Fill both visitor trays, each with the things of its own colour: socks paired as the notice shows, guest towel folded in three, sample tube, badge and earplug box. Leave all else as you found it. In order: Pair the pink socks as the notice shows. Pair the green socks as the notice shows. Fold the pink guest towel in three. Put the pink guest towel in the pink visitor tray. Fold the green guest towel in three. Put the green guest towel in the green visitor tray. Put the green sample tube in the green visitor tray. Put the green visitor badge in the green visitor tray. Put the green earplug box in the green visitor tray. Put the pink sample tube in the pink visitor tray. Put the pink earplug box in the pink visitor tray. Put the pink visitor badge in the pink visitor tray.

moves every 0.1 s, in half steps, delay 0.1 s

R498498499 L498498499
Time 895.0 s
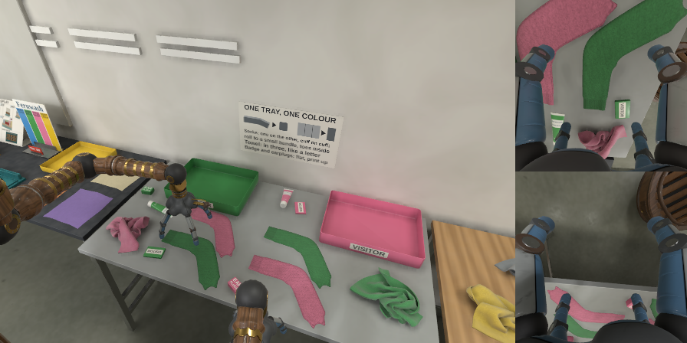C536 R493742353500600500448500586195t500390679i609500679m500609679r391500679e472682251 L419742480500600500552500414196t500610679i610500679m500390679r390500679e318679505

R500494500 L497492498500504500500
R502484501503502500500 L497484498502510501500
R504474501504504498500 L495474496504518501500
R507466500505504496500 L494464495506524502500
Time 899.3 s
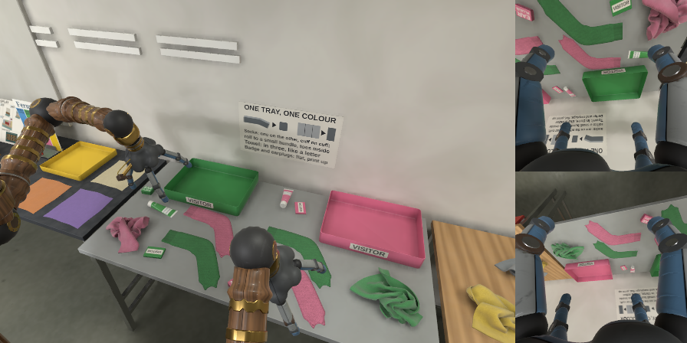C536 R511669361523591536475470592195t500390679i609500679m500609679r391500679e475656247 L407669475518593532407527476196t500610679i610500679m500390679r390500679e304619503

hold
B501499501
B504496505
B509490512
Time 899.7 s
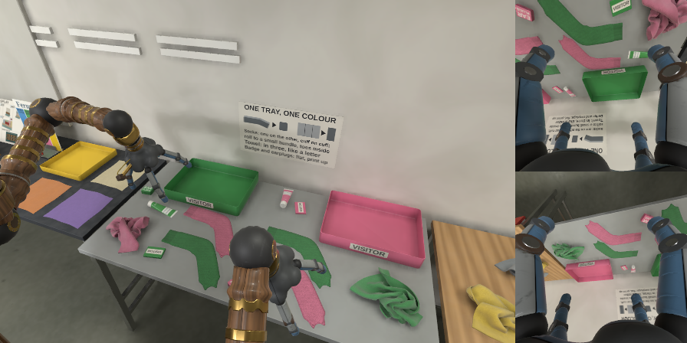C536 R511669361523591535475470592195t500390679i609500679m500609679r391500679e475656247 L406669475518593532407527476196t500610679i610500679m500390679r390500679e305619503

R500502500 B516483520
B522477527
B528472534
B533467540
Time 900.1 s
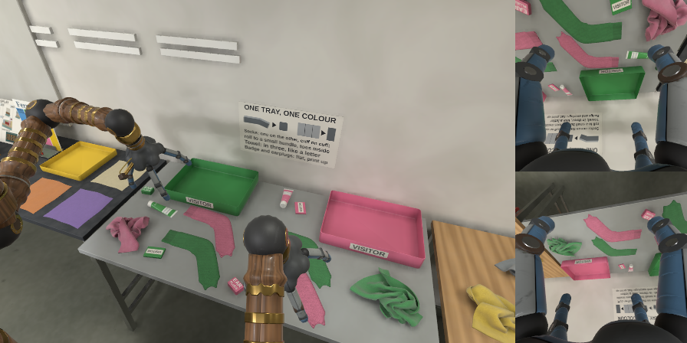C536 R517669369521591537470470591195t500390679i609500679m500609679r391500679e489656253 L407669477516593533408527471196t500610679i610500679m500390679r390500679e304619500

B538462546
B542458551
B545456555
B547454557
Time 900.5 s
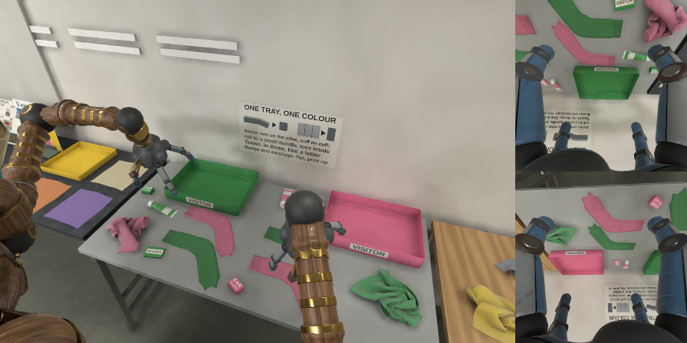C536 R534669391516591539458470586195t500390679i609500679m500609679r391500679e522656272 L409669482511593535413527458196t500610679i610500679m500390679r390500679e304619490

R498498499 B548453558
B549453559
B548454559
B546455557
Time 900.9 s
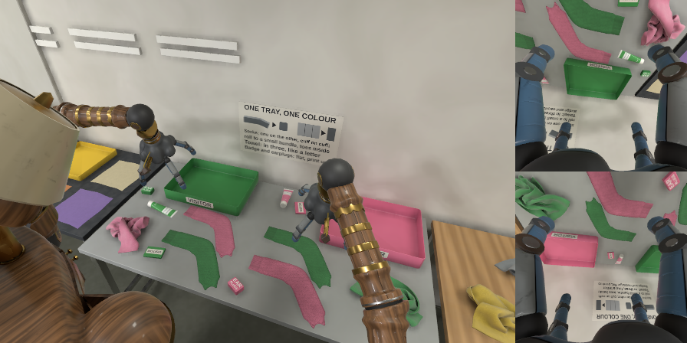C536 R550669421508591541443470577195t500390679i609500679m500609679r391500679e559656303 L411669489505593537422527443196t500610679i610500679m500390679r390500679e306619478

B544457553
B541460549
B536464545
B531468539
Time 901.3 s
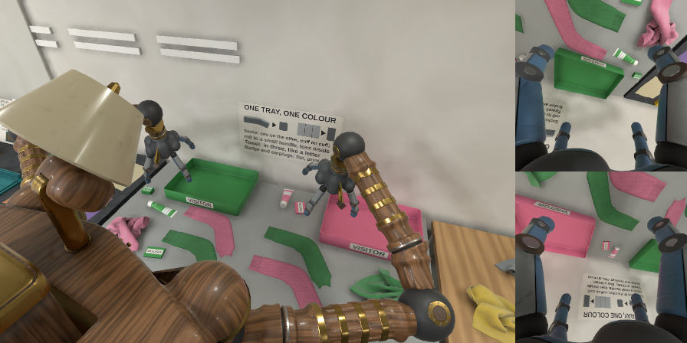C536 R560669452501591542431470566195t500390679i609500679m500609679r391500679e588656337 L411669496499593537432526431196t500610679i610500679m500390679r390500679e309619468

B526473532
B520479525
B514486518
B507492510
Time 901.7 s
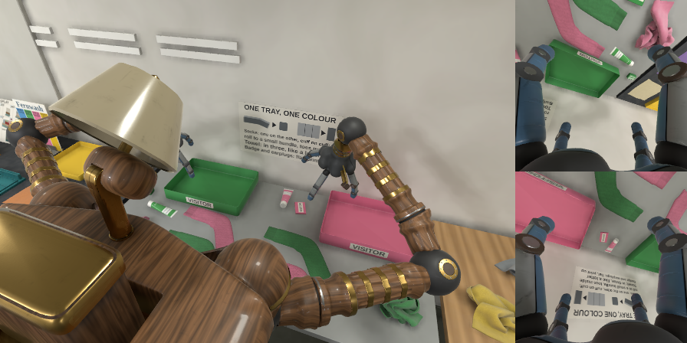C536 R563669472497591542425470559195t500390679i609500679m500609679r391500679e603655360 L411669500495593537440526425196t500610679i610500679m500390679r390500679e312618461

hold
hold
hold
hold
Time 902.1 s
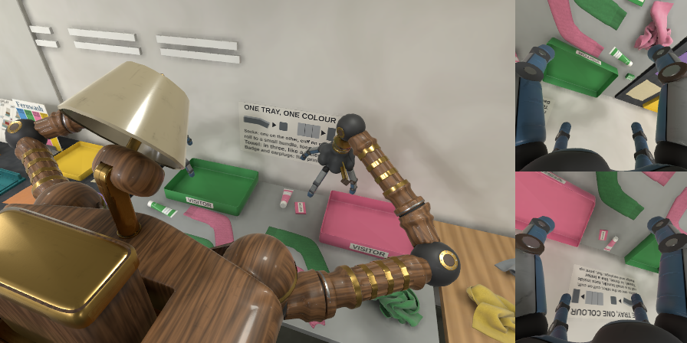C536 R562669475496591542424470557195t500390679i609500679m500609679r391500679e605655363 L410669500494593537441527424196t500610679i610500679m500390679r390500679e312618460

hold
hold
hold
hold
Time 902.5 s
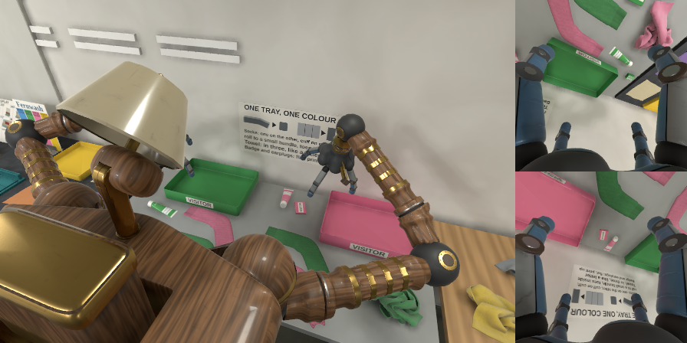C536 R563669475496591542424470557195t500390679i609500679m500609679r391500679e605656364 L410669501494593537441526424196t500610679i610500679m500390679r390500679e312619460

hold
hold
Li502500499r498500499
Li510500496r490500496
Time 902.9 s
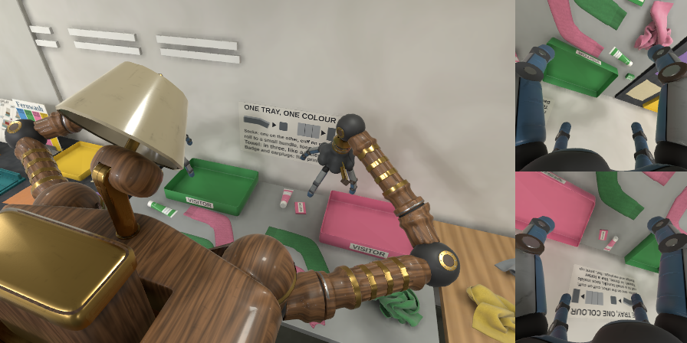C536 R563669475496591542424470557195t500390679i609500679m500609679r391500679e605656364 L410669501494593537441527424196t500610679i610500679m500390679r390500679e312618460

Li517500492r483500492
Li524500487r476500487
Li524500486r476500486
Li520500486r480500486
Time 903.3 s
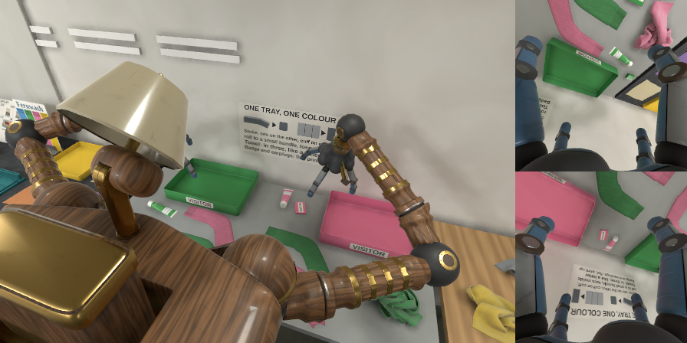C536 R563669475496591542424470557195t500390679i609500679m500609679r391500679e605656364 L410669501494593537441527424196t500610679i629500670m500390679r371500670e312619460

Li512500491r488500491
Li505500495
Lr495500496
Ri502500499r498500499 Lr497500497
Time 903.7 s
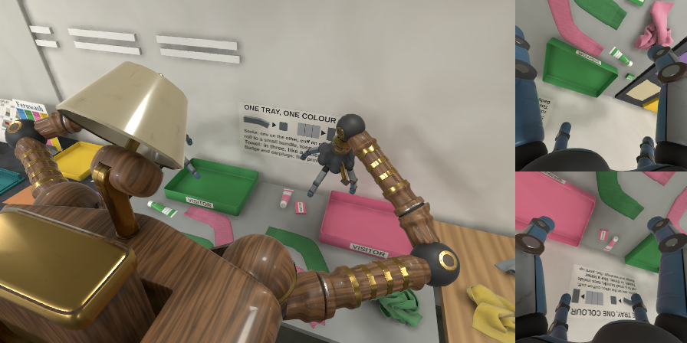C536 R563669475496591542424470557195t500390679i609500679m500609679r391500679e605656364 L410669501494593537441527424196t500610679i643500660m500390679r356500659e312619460

Ri511500496r489500496 Li503500497
Ri517500492r483500492 Li503500497
Ri523500488r477500488 Li503500497r497500497
Ri526500483r474500483
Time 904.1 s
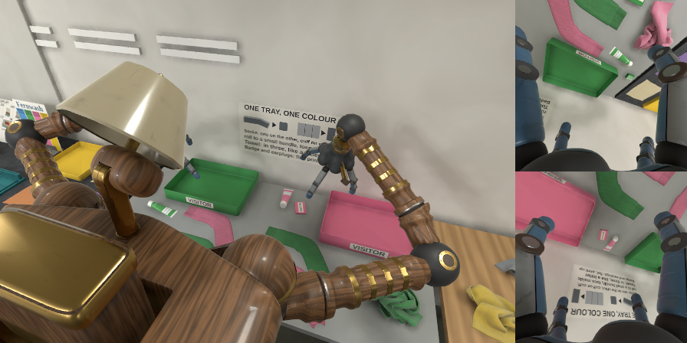C536 R563669475496591542424470557195t500390679i621500674m500609679r379500674e605656364 L410669501494593537441527424196t500610679i641500662m500390679r357500660e312619460

Li503500497
Ri512500491r488500491 Li503500497
Ri506500495r494500495 Li503500497
Li503500497
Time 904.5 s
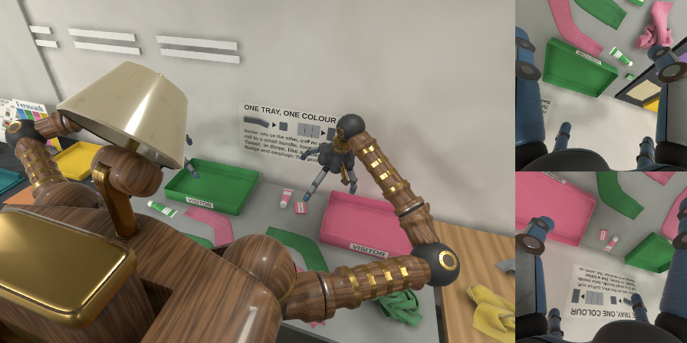C536 R563669475496591542424470557195t500390679i644500659m500609679r356500659e605656364 L410669501494593537441527424196t500610679i639500664m500390679r357500660e312619460

R494502498t500505500m500495500 L498502499500502500500t500495500i508500493m500505500r497500497
R482508497497502500500t500511500m500490500 L500508503499506502500t500489500m500511500
R470514498497506500500t500512500m500489500 L500516507496510502500t500488500i508500493m500512500
R457520501496508502500t500510500m500489500 L501524513494516501500t500490500m500511500r497500497
